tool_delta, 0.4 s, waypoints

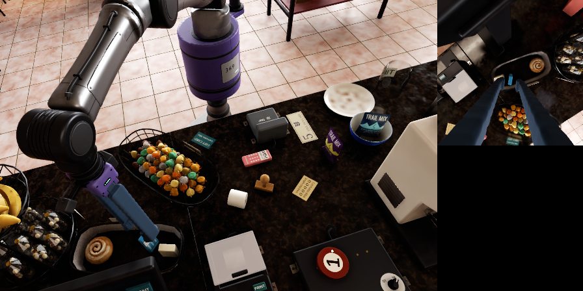R -286 758 299, 1 100 1, -88 0 47, 46. Camera 1847, -7 80 59, 100 9 0

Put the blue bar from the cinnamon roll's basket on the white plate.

R502501509500501500500
